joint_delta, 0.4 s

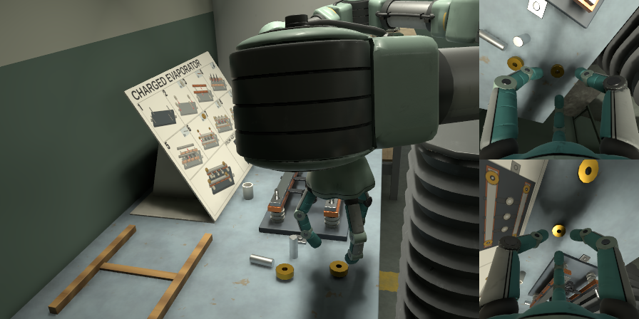R joints 93 44 -100 102 -120 99 30, 500 -232 910, 0 0 -100, -100 3 0, 40, tips 0 -28 147, 25 14 147, -24 14 147. L joints 99 44 -108 141 -122 94 -54, 317 182 910, -3 1 -100, -52 -85 1, 57, tips 0 37 147, 32 -18 147, -31 -18 146. Torso joints 351. Base. Camera 272 738 1289, 31 -87 -39, -95 -30 -8

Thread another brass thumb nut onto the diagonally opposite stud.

R468497497491485473510500t500501500i500500500m500500500 L500500500500500500500501t500500500i500500500m501500500 B500500500
